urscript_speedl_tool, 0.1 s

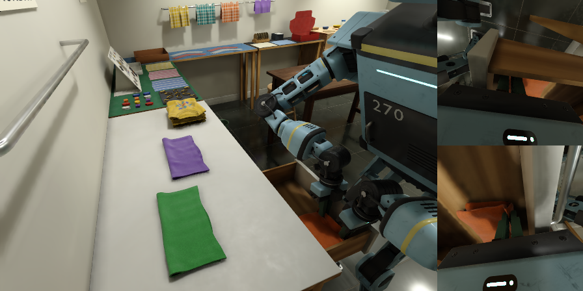R 332 650 515, -1 99 -17, 94 7 33, 6. L 365 649 429, -11 99 12, -94 -6 -34, 6. Base. Camera 1349, -3 56 83, 100 5 0

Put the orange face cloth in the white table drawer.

speedl(in_tool([0.004, -0.004, 0.004, 0.02, -0.01, 0.00]), a=5) # right
rq_move(205) # right
speedl(in_tool([-0.002, 0.008, 0.000, -0.03, -0.01, 0.01]), a=5) # left
rq_move(205) # left
set_base([0.000, 0.000, 0.00])
